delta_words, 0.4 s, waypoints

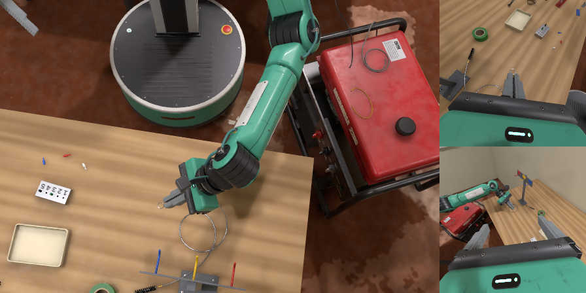R -356 634 371, 65 55 -52, -56 -12 -82, 110. L -108 955 179, -69 69 -22, -25 6 97, 3. Camera 1066, 0 95 31, 100 0 0

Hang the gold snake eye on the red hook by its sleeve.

R right 1 tipaway 0 L right 39 up 65 near 8 tipnear 11 ccw 23 tipleft 8 close 3
